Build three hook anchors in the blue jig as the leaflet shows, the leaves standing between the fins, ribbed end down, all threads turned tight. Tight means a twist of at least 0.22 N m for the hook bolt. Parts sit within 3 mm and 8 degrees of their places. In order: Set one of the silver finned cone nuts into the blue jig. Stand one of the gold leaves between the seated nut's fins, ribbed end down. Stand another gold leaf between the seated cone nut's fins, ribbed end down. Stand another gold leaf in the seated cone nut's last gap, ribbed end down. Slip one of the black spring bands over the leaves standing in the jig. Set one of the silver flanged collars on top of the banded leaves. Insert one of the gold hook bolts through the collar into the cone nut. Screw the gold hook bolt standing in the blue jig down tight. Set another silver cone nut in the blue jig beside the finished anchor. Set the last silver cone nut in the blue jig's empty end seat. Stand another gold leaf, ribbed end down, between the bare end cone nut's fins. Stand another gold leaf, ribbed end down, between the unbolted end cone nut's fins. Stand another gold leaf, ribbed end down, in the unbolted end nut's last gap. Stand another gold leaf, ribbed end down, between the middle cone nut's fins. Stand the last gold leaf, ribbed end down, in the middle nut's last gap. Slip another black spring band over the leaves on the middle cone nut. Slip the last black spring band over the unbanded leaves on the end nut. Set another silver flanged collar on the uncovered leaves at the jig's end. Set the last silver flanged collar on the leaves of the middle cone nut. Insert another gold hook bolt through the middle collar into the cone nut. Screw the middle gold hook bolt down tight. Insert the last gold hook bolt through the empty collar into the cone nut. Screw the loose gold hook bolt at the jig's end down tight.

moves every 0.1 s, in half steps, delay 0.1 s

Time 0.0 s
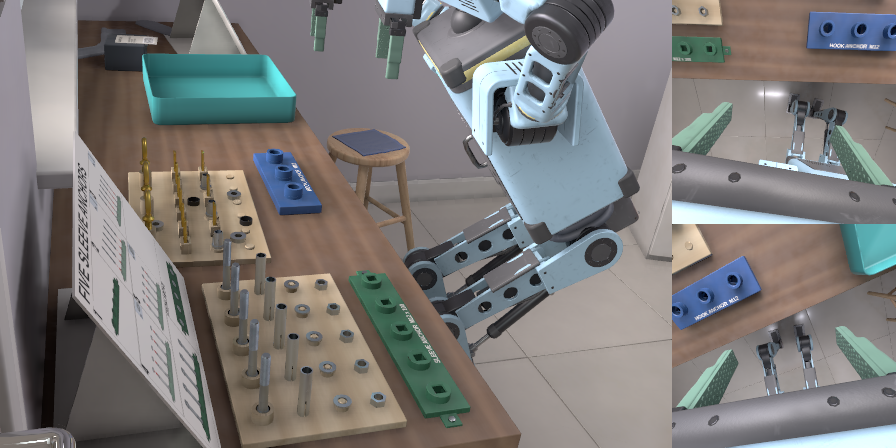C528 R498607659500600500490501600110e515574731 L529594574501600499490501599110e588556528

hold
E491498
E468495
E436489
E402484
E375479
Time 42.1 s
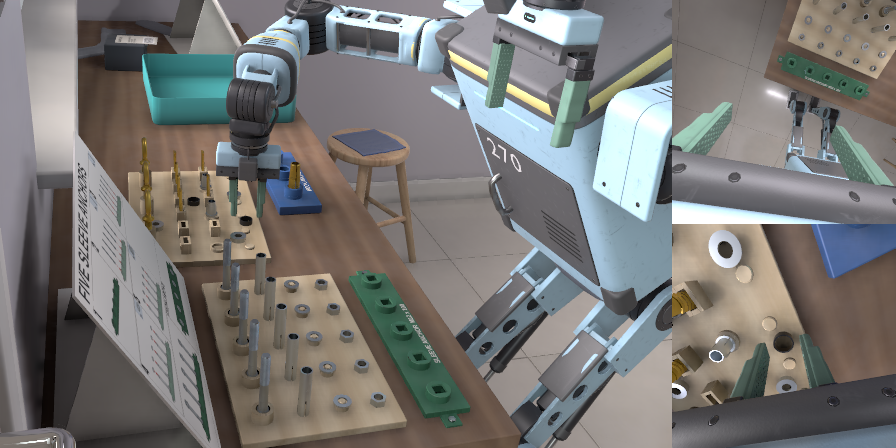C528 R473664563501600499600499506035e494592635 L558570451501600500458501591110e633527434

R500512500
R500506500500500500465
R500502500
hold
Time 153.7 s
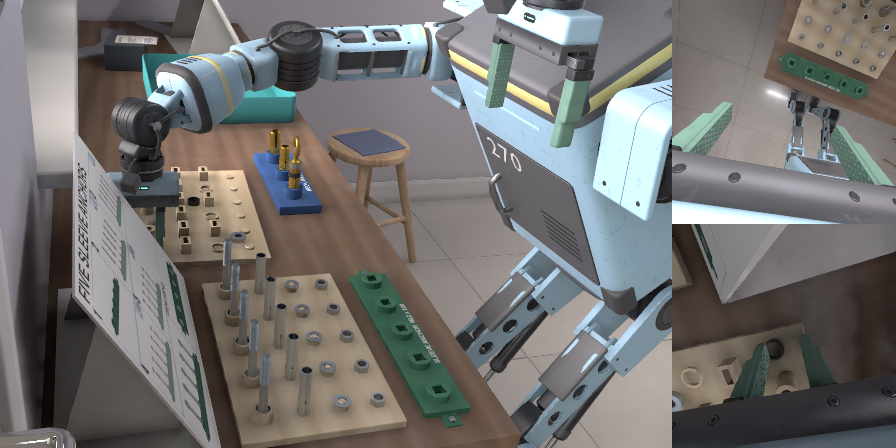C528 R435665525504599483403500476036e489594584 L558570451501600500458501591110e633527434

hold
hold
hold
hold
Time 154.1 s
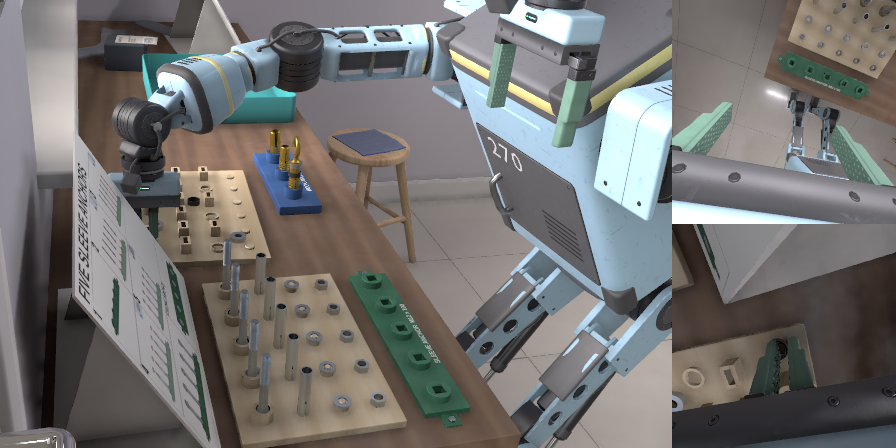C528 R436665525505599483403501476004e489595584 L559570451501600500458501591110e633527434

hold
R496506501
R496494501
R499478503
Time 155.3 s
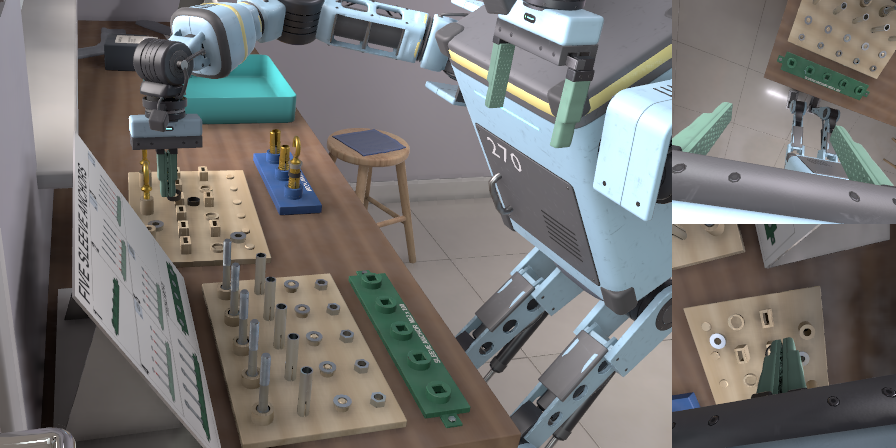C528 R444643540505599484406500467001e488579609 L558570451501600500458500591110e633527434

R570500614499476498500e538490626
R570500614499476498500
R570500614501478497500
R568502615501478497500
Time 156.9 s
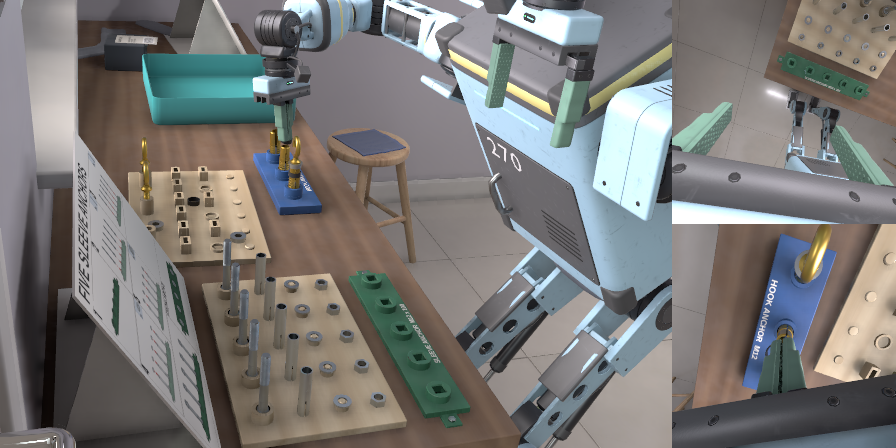C528 R486645611513598488431500427001e531591676 L558570451501600500458501591110e633527434

R498492501e497512499 Le499512503
R496484499
R486486494499500498500
R467490483497500497500
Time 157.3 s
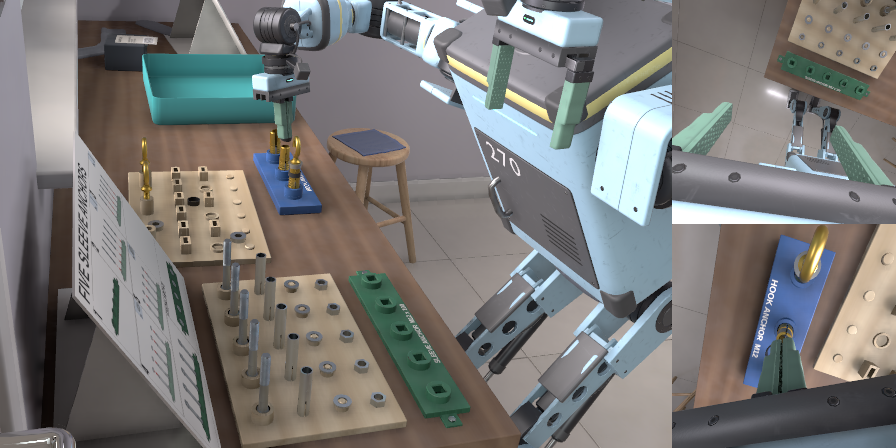C528 R486643611513598487431500427001e530592675 L558570451501600500458501591110e633529434

R446500475496500493500
R427502469493500492500
R418512466493500490500e432476446
R417524464493500490500e432480440
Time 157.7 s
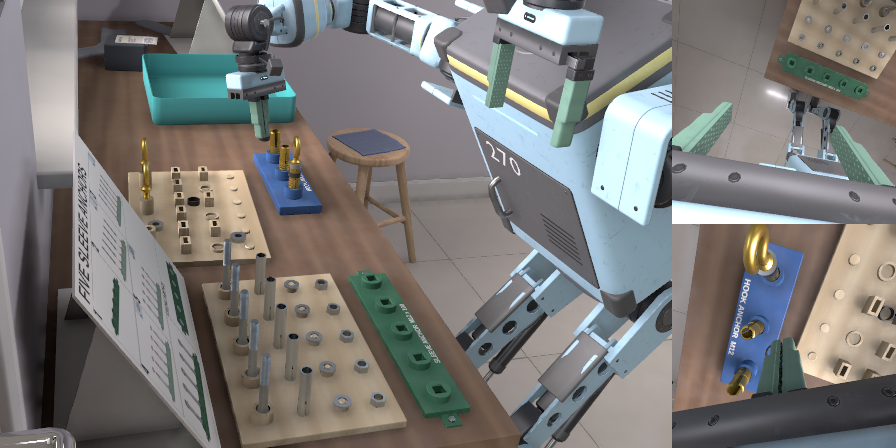C528 R473642605519597483431501427001e521589669 L558570451501600500458501591110e633528434

R426544467493500492500e439492442
R441564475494500494500e449508447
R464574486495500497500e465514463
R484572495497500499500
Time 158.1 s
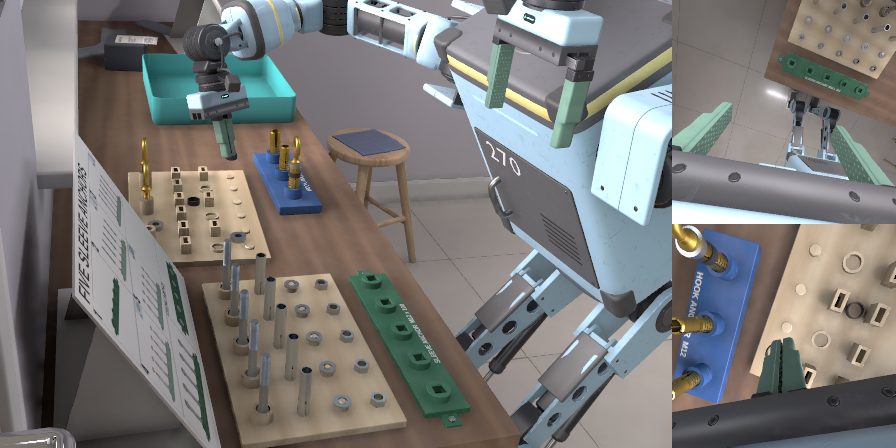C528 R459653599525594479432502427001e507587657 L558570451501600500458501591110e633528434

R496554499
R500532500
R500514500
hold
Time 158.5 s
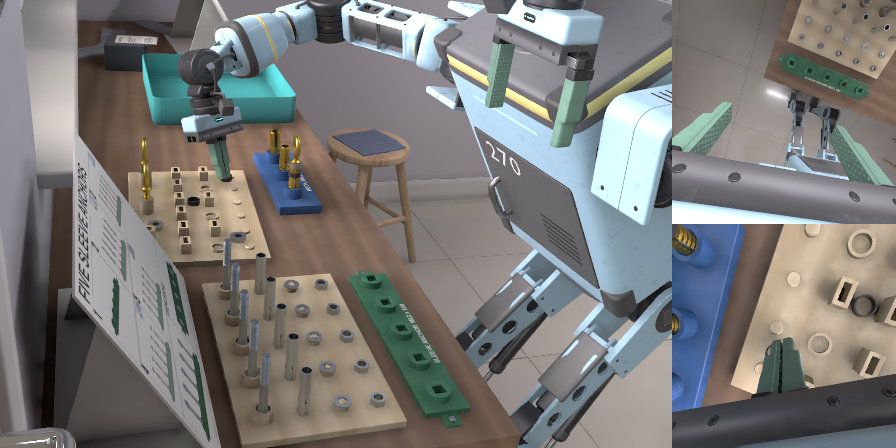C528 R457663598525594478432501427001e504590653 L558570451501600500458501591110e633528434

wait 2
R501502502
R500506500
R500510500
R500512500
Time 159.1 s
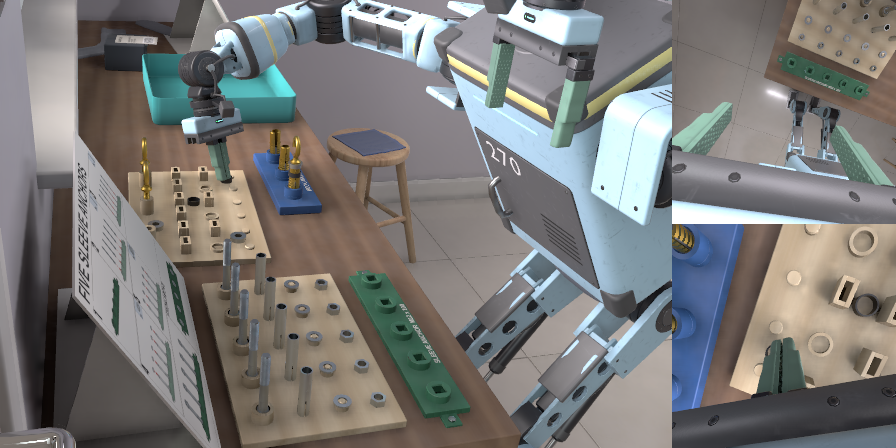C528 R457664598525594478432501427001e504590653 L558570451501600500458501591110e633528434

R500510500
R500500500
hold
hold
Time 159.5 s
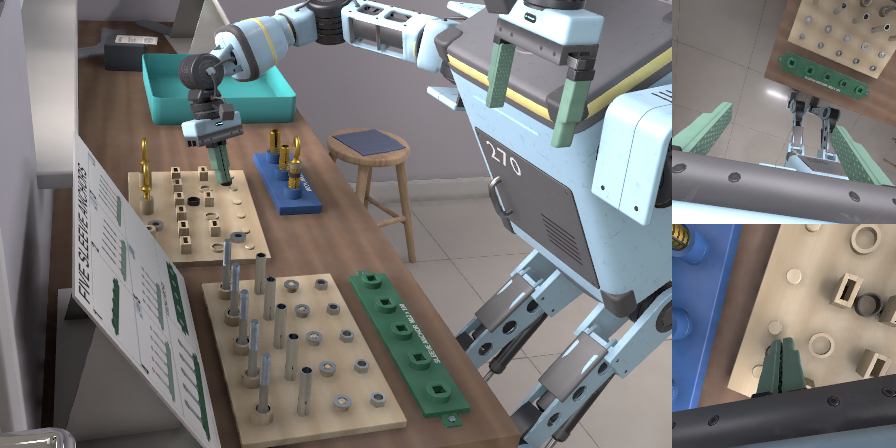C528 R458665598525594478432501427001e504591653 L558570451501600500458501591110e633528434

hold
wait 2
R500500500500500500510
R500500500500500500508
hold
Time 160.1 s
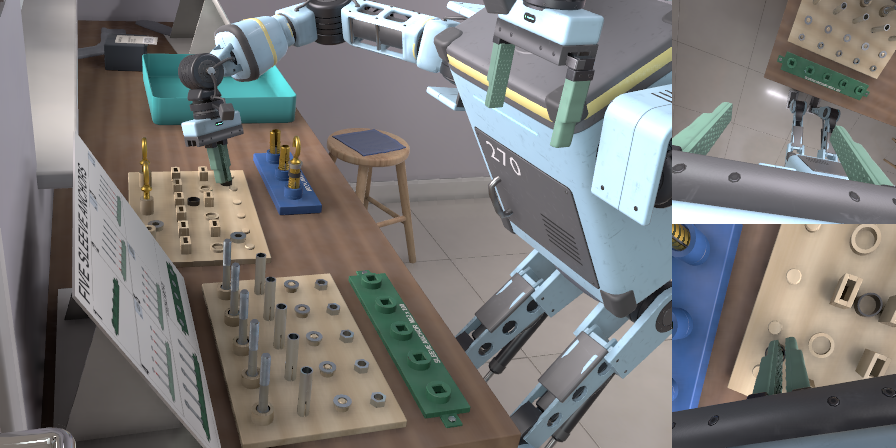C528 R458665598525594478432501427011e504591653 L558570451501600500458501591110e633528434

R500498500
R500492500
R500486500
R500480500500500500528
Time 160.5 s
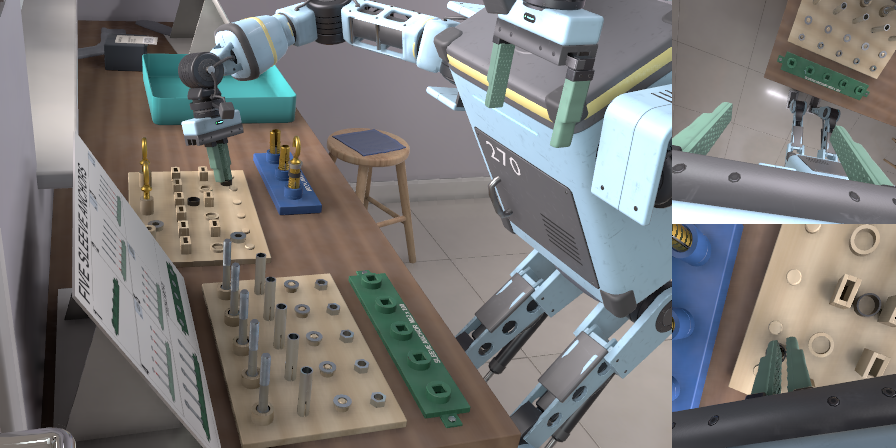C528 R458664598525594478432501427008e504591653 L558570451501600500458501591110e633528434

R500474500503504503500
R501466502506510506500
R499468504512522513500
R501478508521534520500
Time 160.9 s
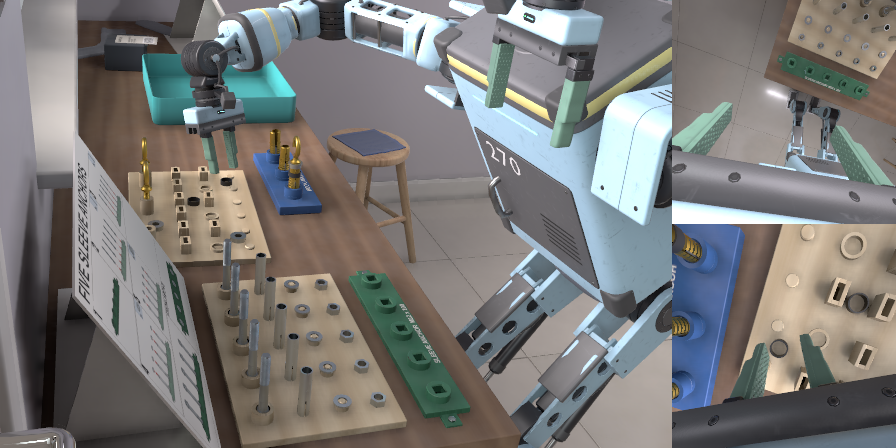C528 R458658599521596480428501431036e506589655 L558570451501600500458501591110e633528434

R502488512526540523500
R502496512528540521500
R501504508523532514500
R501512504515518508500
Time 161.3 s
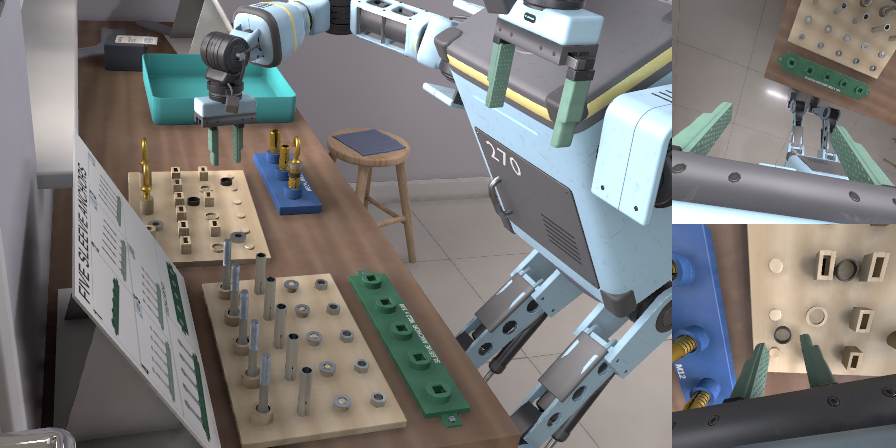C528 R458656601502600496411500454036e509587659 L558570451501600500458501591110e633528434

R501514502507508502500
R501508502
hold
hold
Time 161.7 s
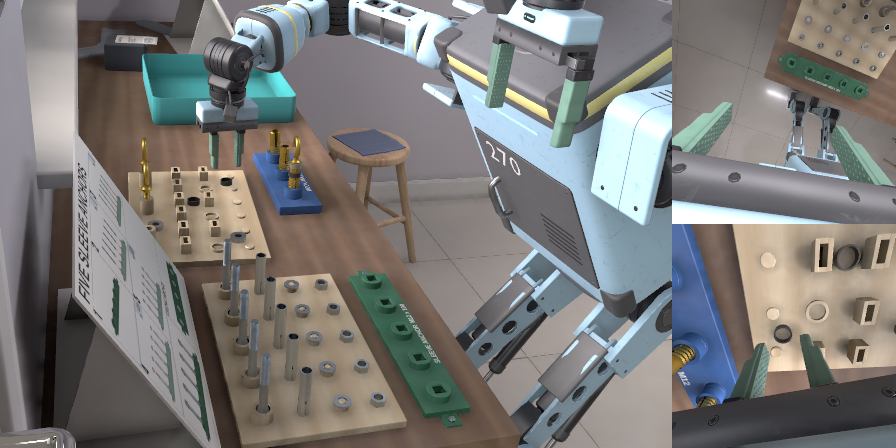C528 R458658602500600500409500459036e508587658 L558570451501600500458501591110e633528434

R503506501498500501500
R503516501
R503530501
R500538500
R500534500e494504494
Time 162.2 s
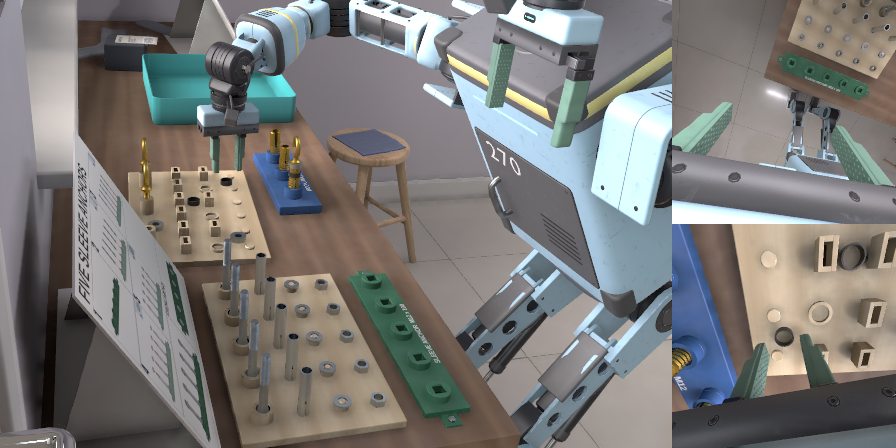C528 R458661602500600500409500459036e508588658 L558570451501600500458501591110e633528434

R500522500e497498497
R500512500
R500506500500502500464
hold
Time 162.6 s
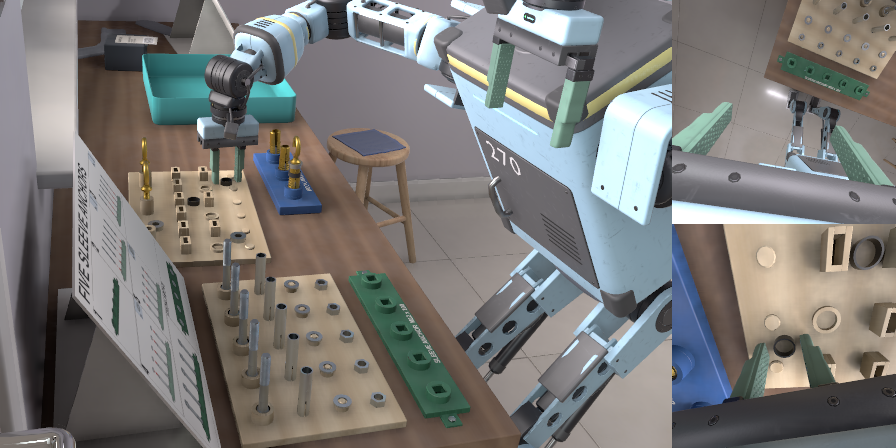C528 R458666602500600500409500460036e507589657 L558570451501600500458501591110e633528434

hold
hold
R502496499
R502484499
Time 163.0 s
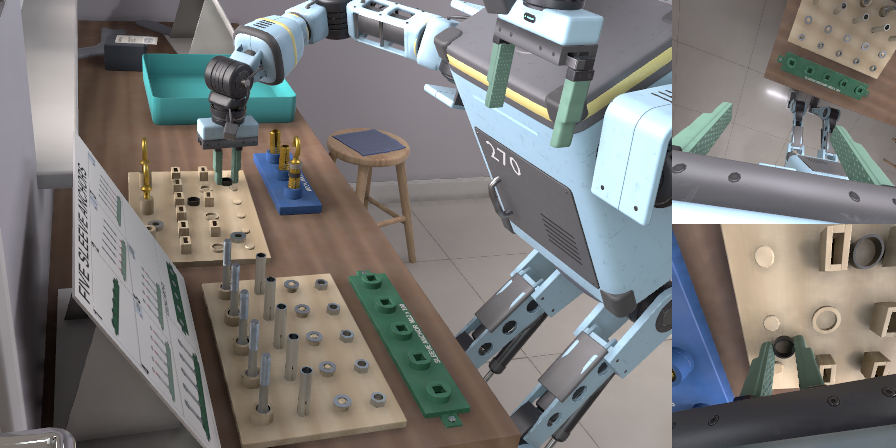C528 R458667602500600500408500460023e507589657 L558570451501600500458501591110e633528434

R502468499
R514442506500498500500
R533422512500494500500
R566414521500490500500
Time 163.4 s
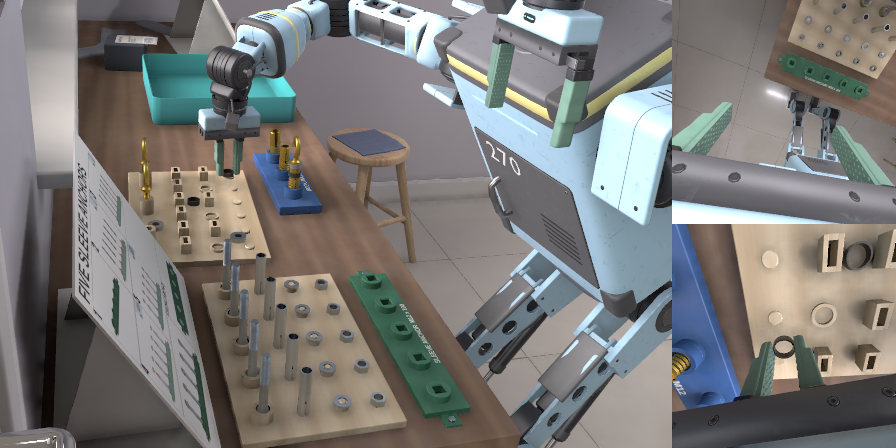C528 R460660602500600500408500460023e509587659 L558570451501600500458501591110e633528434

R594422531500486500500
R601448535500486500500
R592476531501486497500
R564500522501490497500
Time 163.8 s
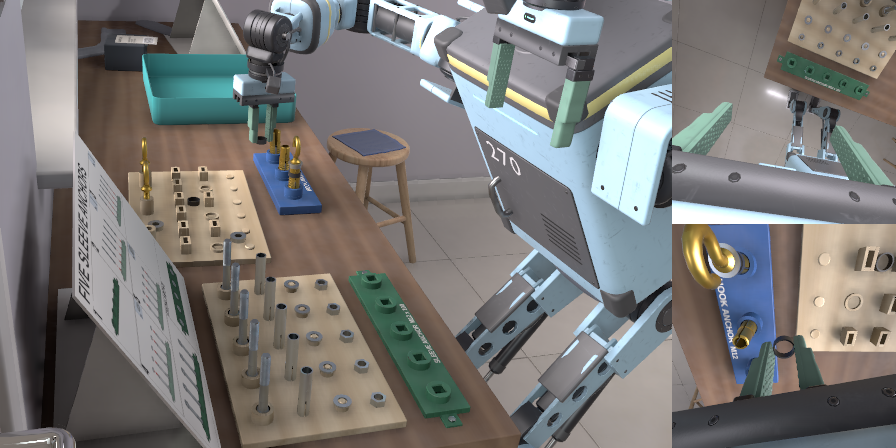C528 R477644608498600499412498452023e523589671 L558570451501600500458501591110e633528434

R535512510
R516512503499498498500
hold
hold
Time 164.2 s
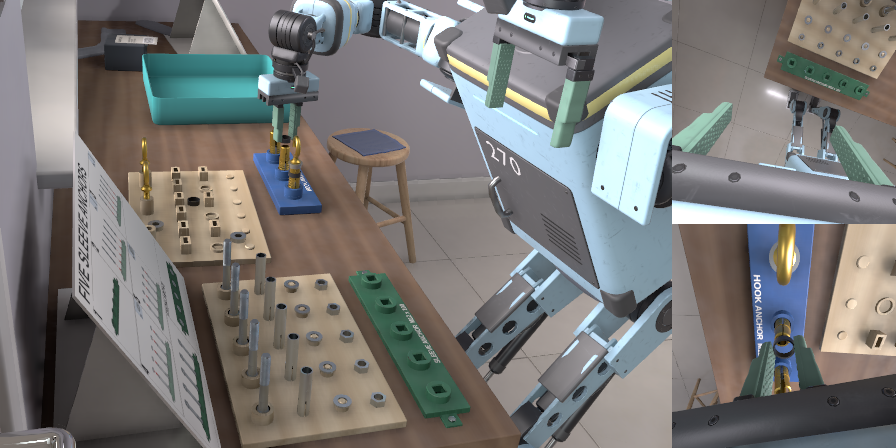C528 R486645611499600500415499447023e530592675 L558570451501600500458501591110e633528434

hold
R500502500
R500504500
R500506500502500499500
R500508500
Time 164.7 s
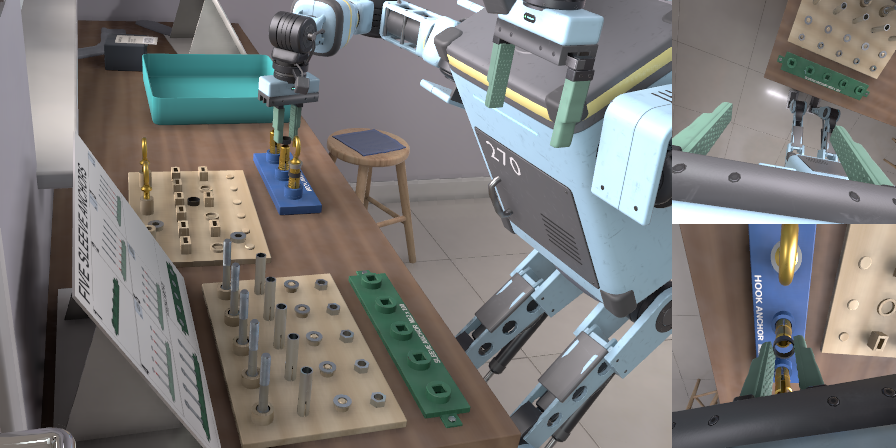C528 R486645611500600499415500447023e530592675 L558570451501600500458501591110e633528434

R500510500
R500510500
R500510500
R500512500
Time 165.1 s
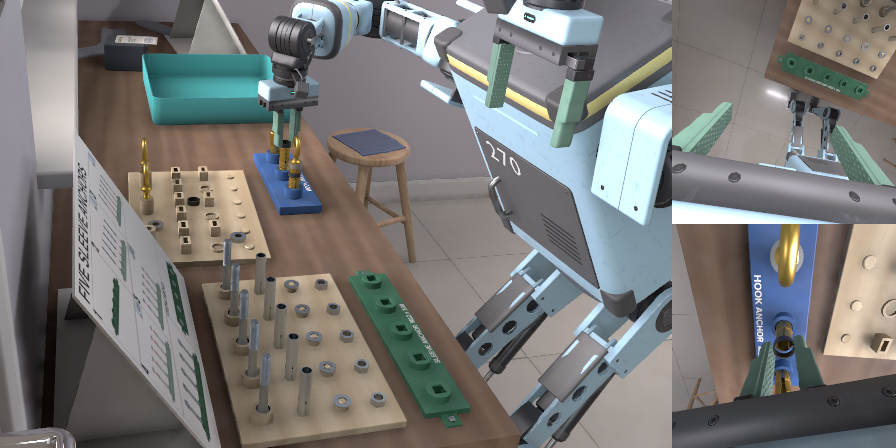C528 R487647611500600500415500447023e530592675 L558570451501600500458501591110e633528434

R500512500
R500512500
R500512500
R500512500
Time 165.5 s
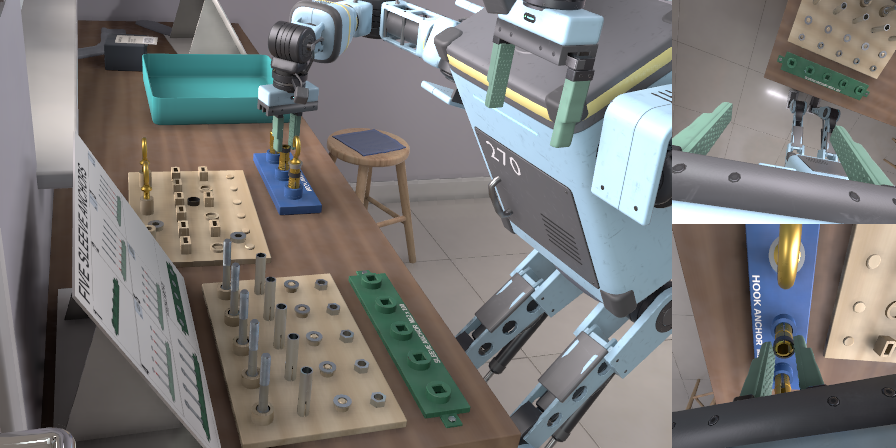C528 R486650611500600500415500447023e530592675 L558570451501600500458501591110e633528434

R500510500
R500510500
R500512500
R500512500
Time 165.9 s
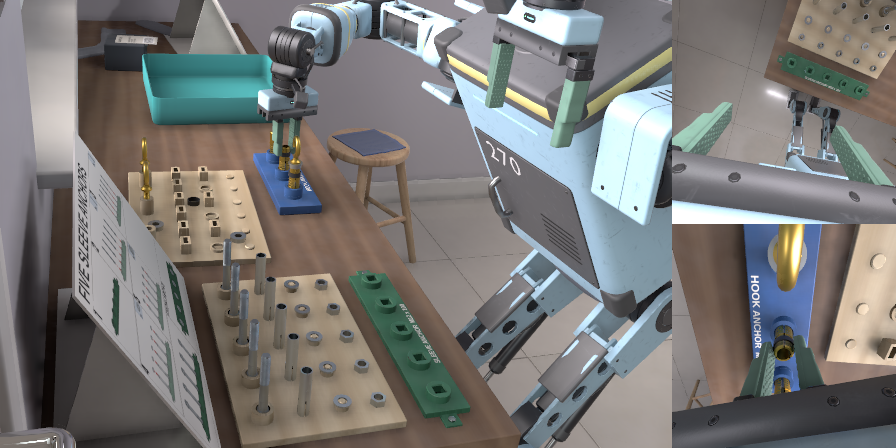C528 R486652611500600500415500447023e530593675 L558570451501600500458501591110e633528434

R500508500
R500504500
hold
hold
R500502500500500500510
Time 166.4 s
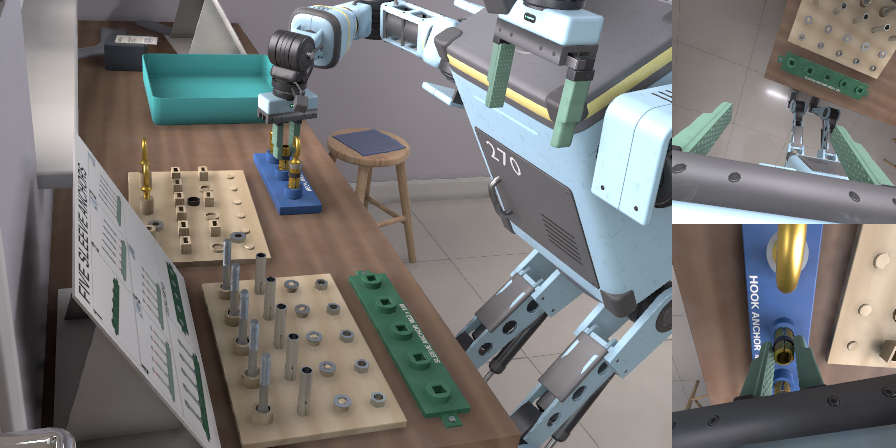C528 R486654611500600500415500447023e529593675 L558570451501600500458501591110e633528434

hold
hold
hold
R500488500500500500503
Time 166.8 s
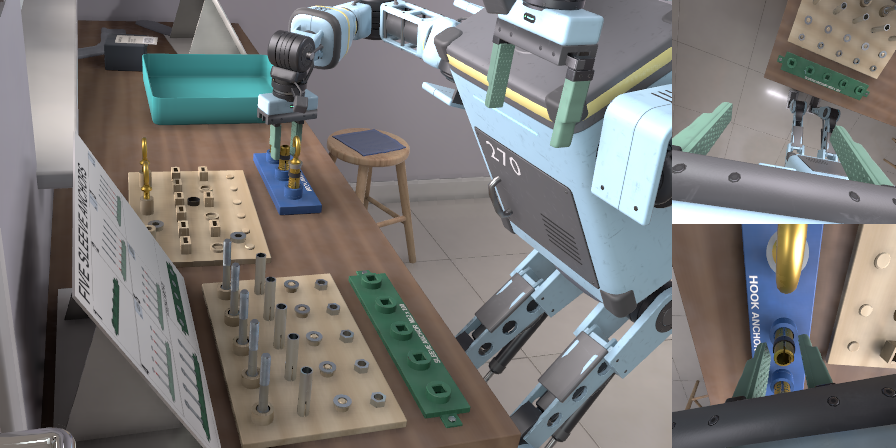C528 R486654611500600500415500447033e529593675 L558570451501600500458501591110e633528434

R500470500
R500462500
R497464497500498500500
R482474485500486500500
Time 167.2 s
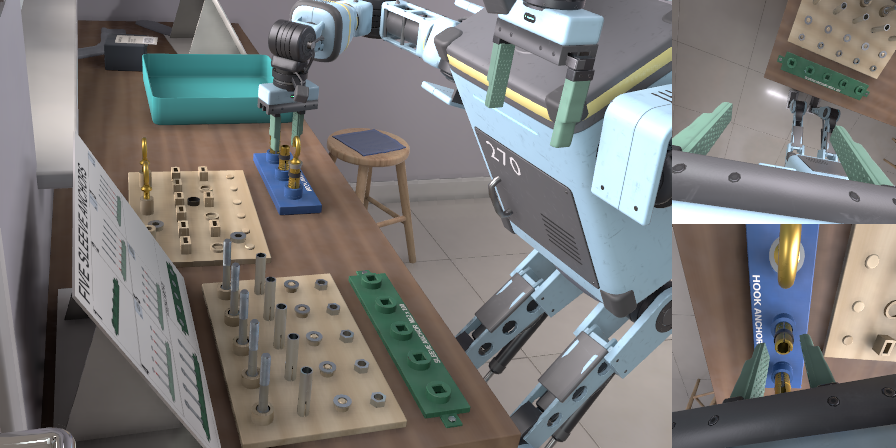C528 R486648611500600500415500447036e530592675 L558570451501600500458501591110e633528434

R459488469500470500500
R433498448500450500500e427466450 Le498500501
R410502428500432500500
R395502416500422500500
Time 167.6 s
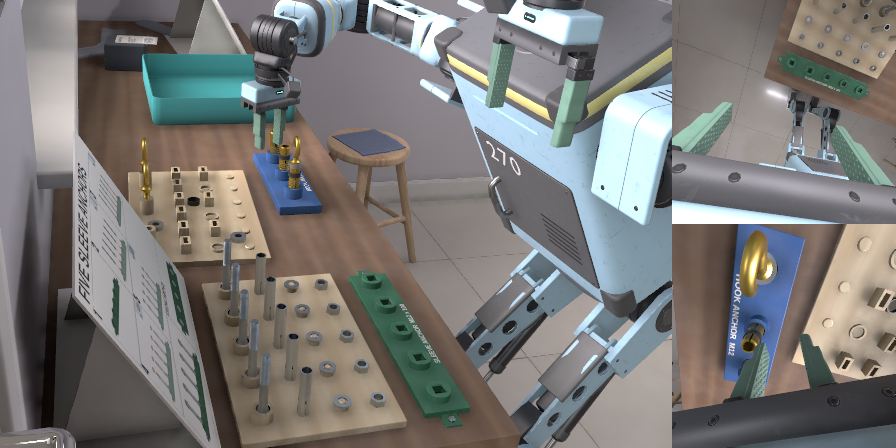C528 R476646603500600500433500426036e521588669 L558570451501600500458501591110e633528434

R394510410502418499500
R397526413500420500500e417486392
R408550422498430501500e432504400
R432558444498448501500e454514420
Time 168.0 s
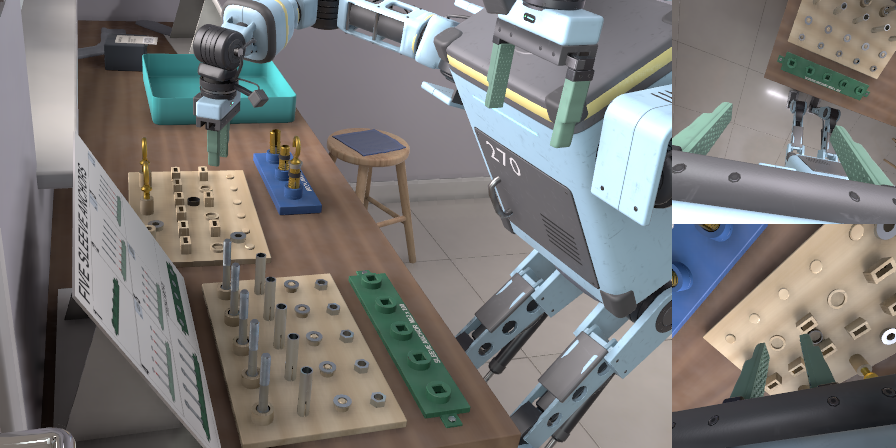C528 R454649584501600500485500401036e501582648 L558570451501600500458501591110e633528434

R458548467499468503500
R481528485501484502500
R494512496
hold
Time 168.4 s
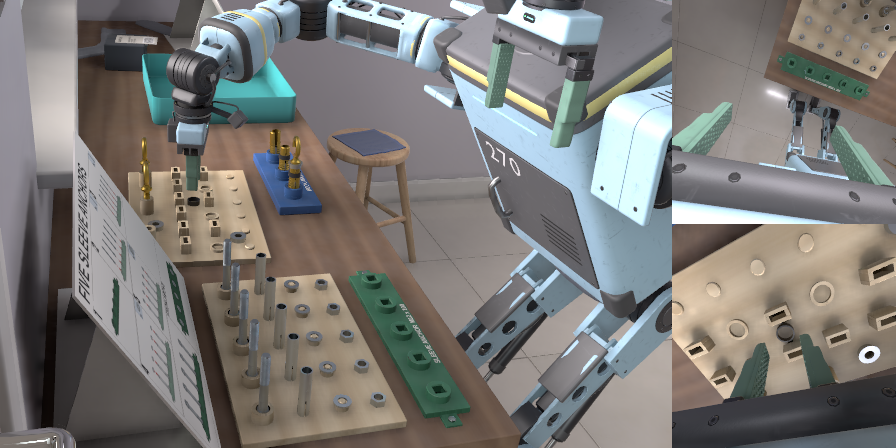C528 R446658577500600500507500400036e494585635 L558570451501600500458501591110e633528434

hold
R502508499498500501500
R504518499496500501500
R504530501
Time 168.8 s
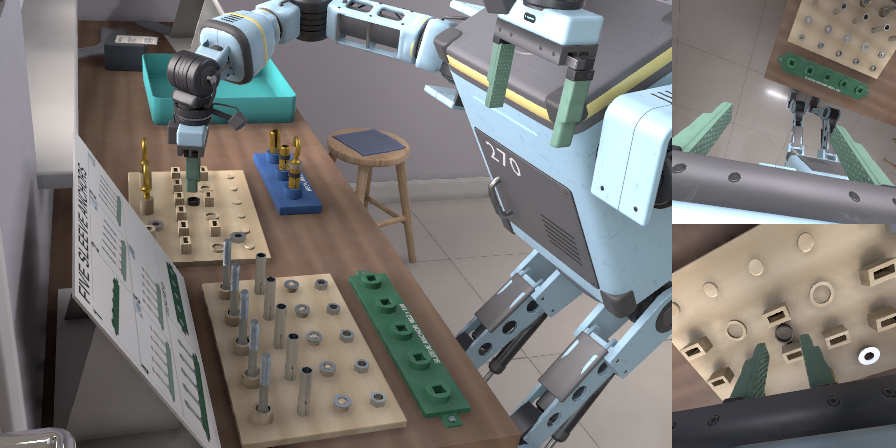C528 R446659577500600500507500400036e494585635 L558570451501600500458501591110e633528434

R503536501
R500532500
R500524500
R500512500
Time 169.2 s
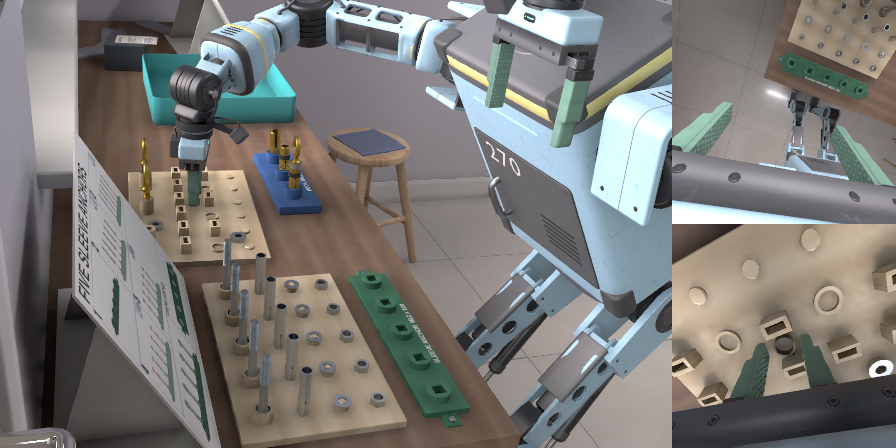C528 R446665577499600499506499400036e494588635 L558570451501600500458501591110e633528434

R500506500500500500464
hold
hold
hold
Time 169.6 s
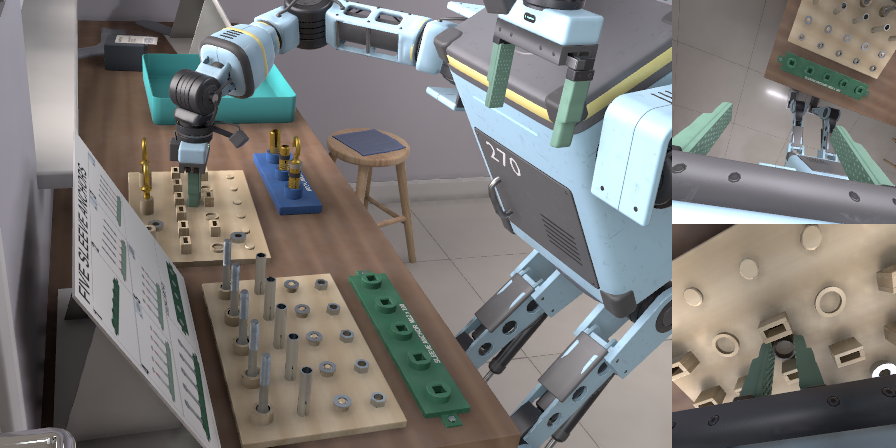C528 R446667577500600499506499400023e493589635 L558570451501600500458501591110e633528434

R500498500
R500486500
R501470502
R505446509500496500500
R511428520500490500500
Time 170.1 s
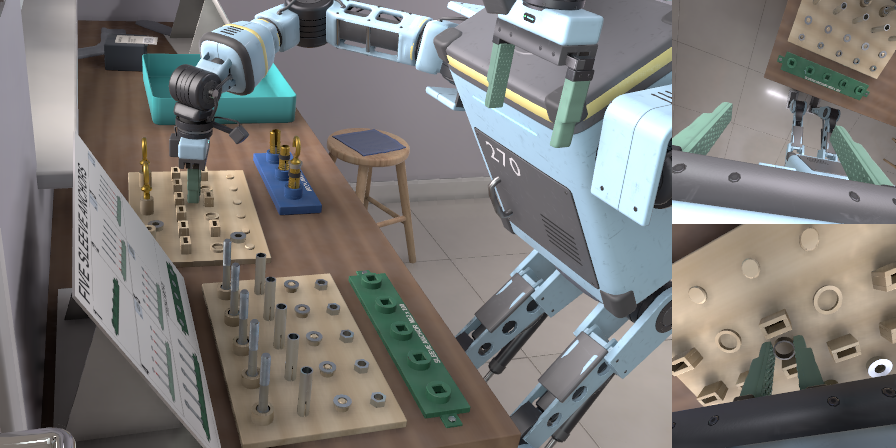C528 R446664577499600499507499400023e494588636 L558570451501600500458501591110e633528434

R525422545500480500500
R541428569500470500500
R555450592499460498500e563492591
R563474606501452497500e575506596
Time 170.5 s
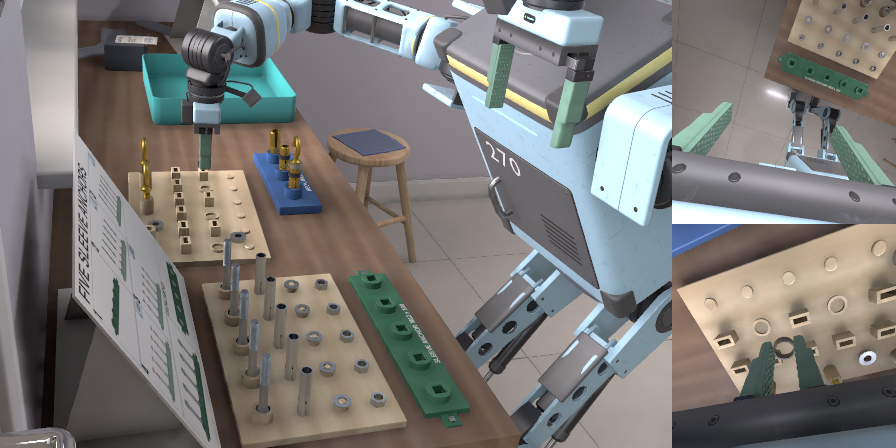C528 R451648586499600498521499402023e500583647 L558570451501600500458501591110e633528434

R567492611501448497500
R567498611501450497500
R560500603502454499500
R552502590502458499500
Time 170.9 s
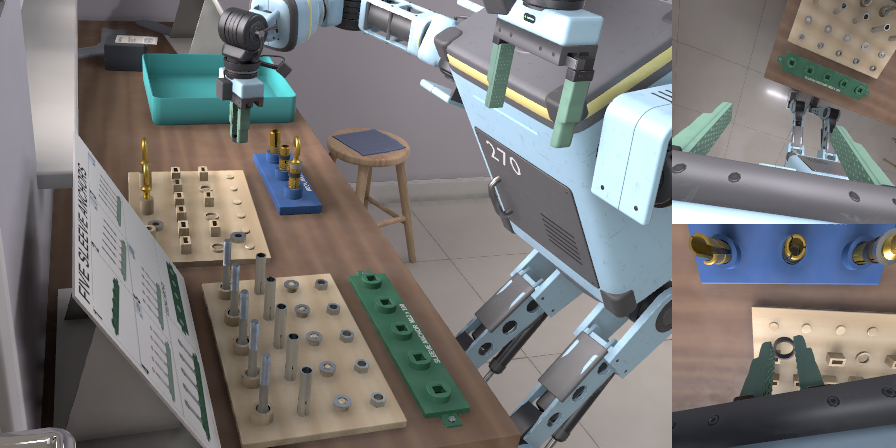C528 R465645610500600498554499416023e518587667 L558570451501600500458501591110e633528434

R537502564502470499500
R523502539502482499500
R510508518
R502514506
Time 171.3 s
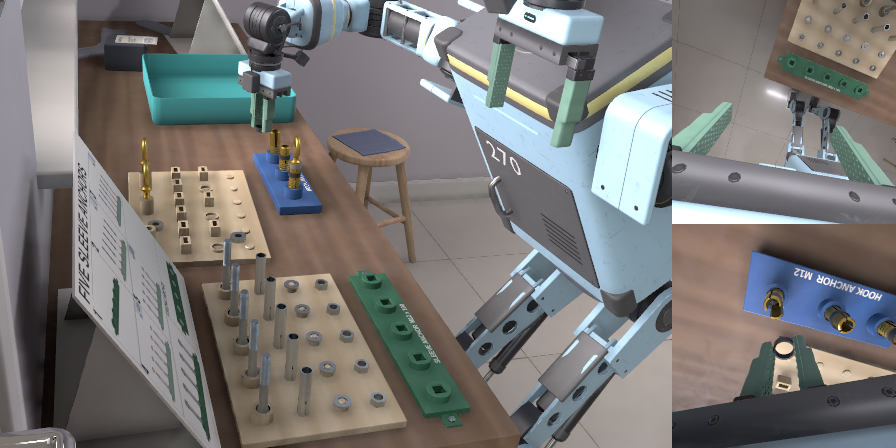C528 R474645624500600499572500431023e531592676 L558570451501600500458501591110e633528434

R500510500
hold
hold
R502506499
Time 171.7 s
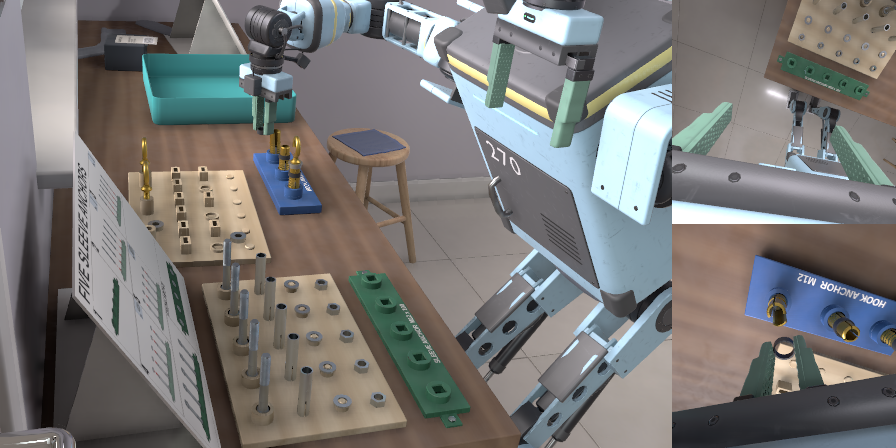C528 R474647625500600500573500431023e532593676 L558570451501600500458501591110e633528434

R503512501500498500500
R506512504
R506508506
R506504506
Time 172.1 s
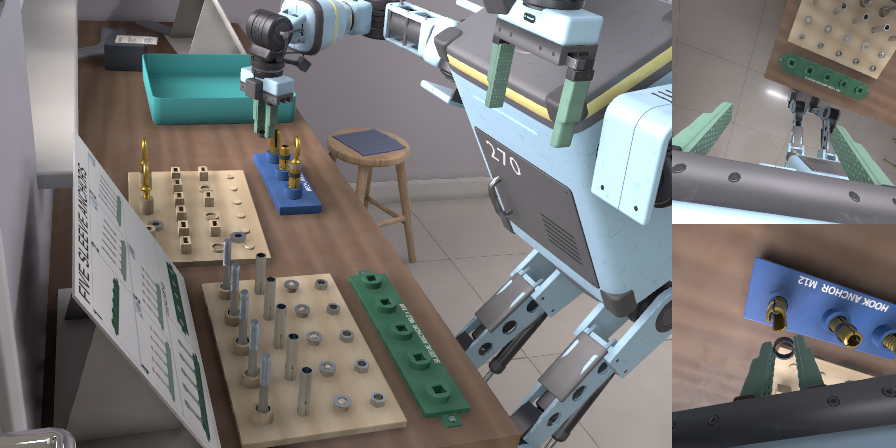C528 R475649625500600500573500432023e532593676 L558570451501600500458501591110e633528434

R506502506
R506500506
R506500506
R504500505
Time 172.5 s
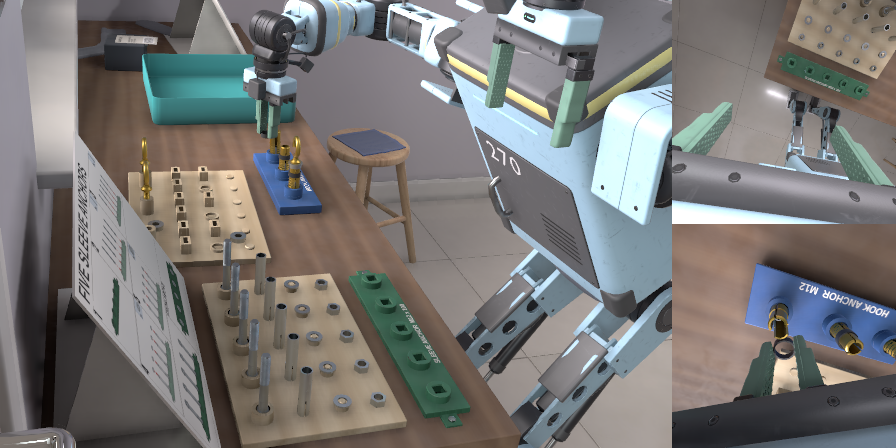C528 R476649627500600500573500432023e534594677 L558570451501600500458501591110e633528434

R503500503
hold
hold
R499496498
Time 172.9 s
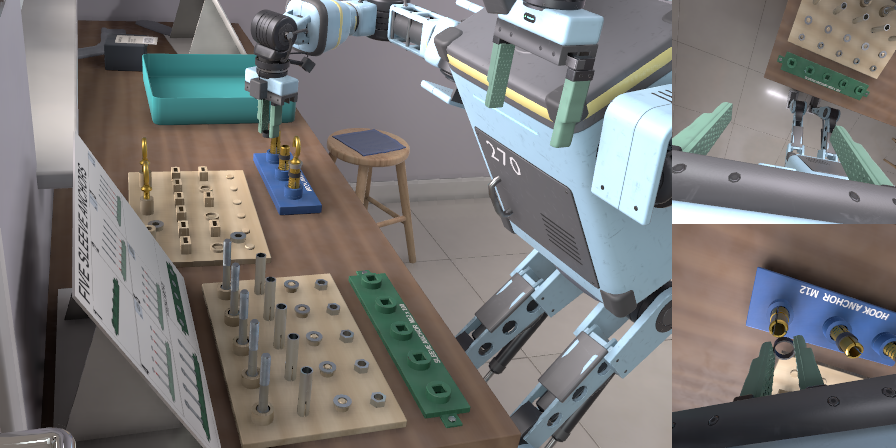C528 R477649627500600500573500432023e535594678 L558570451501600500458501591110e633528434

R497490497
R497484499
R503480501
R509482510
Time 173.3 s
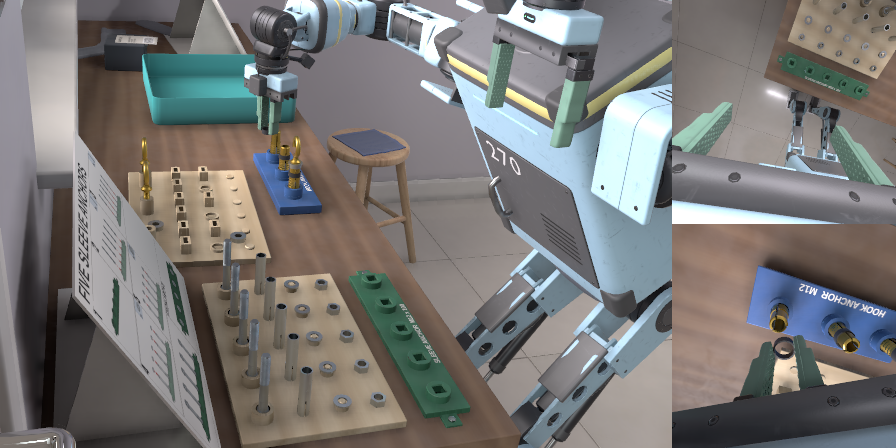C528 R476647627500600500573500432023e535594678 L558570451501600500458501591110e633528434

R513488515
R514496517e521512508
R513500515e519516507
R510502512
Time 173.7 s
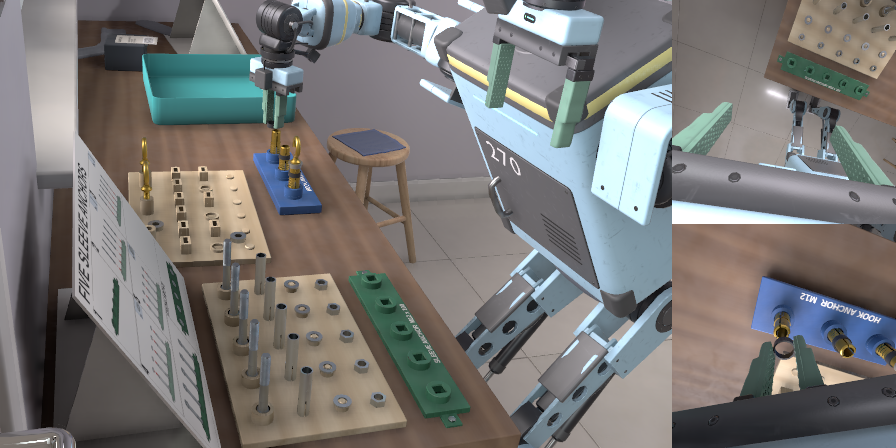C528 R479645630500600500573500432023e538595679 L558570451501600500458501591110e633528434

R506502506
hold
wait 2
R501502502
R503504501
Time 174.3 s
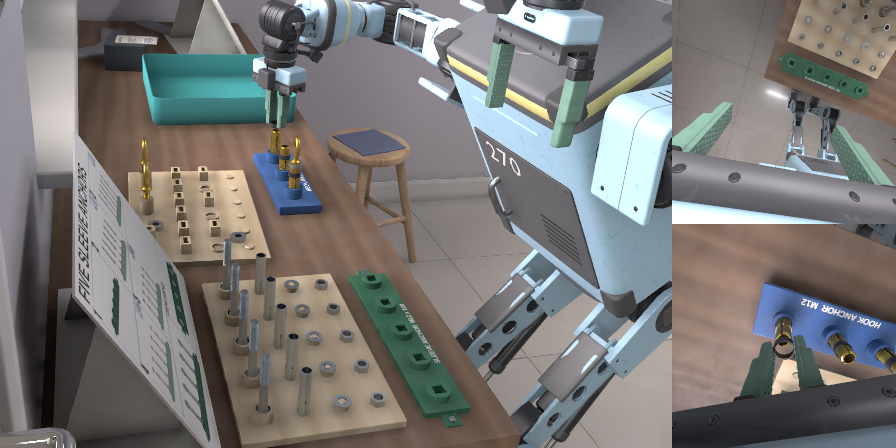C528 R480645631500600500573500432023e540597680 L558570451501600500458501591110e633528434

R503506501498500501500
R503506501
R501508502
R500510500
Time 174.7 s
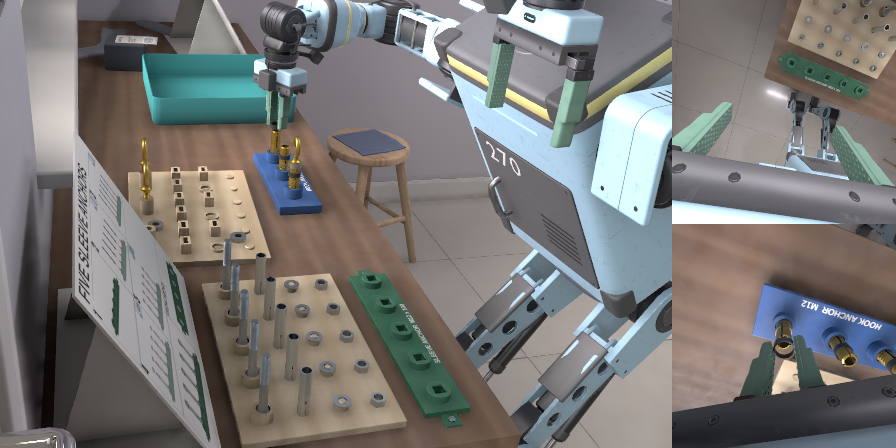C528 R481646632500600499573500432023e541597680 L558570451501600500458501591110e633528434

R500512500
R500512500
R500512500
R500510500
